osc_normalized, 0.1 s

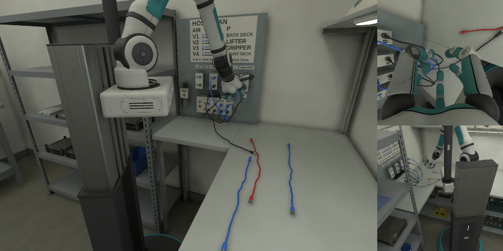R 482 329 257, 40 47 -79, -80 -24 -55, 45, tips 0 -31 147, 29 -9 147, 18 25 147, -18 24 147, -29 -10 147. Base. Camera 224 -713 530, 1 93 -37, 100 -2 -2

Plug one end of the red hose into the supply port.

[-0.001, -0.110, -0.035, -0.053, 0.048, -0.081, 0.44, 0.000, 0.000, 0.000, 0.000, 0.000, 0.000, 0.000, 0.000, 0.000, 0.000, 0.000, 0.000, 0.000, 0.000, 0.000, 0.000, 0.000, 0.000]
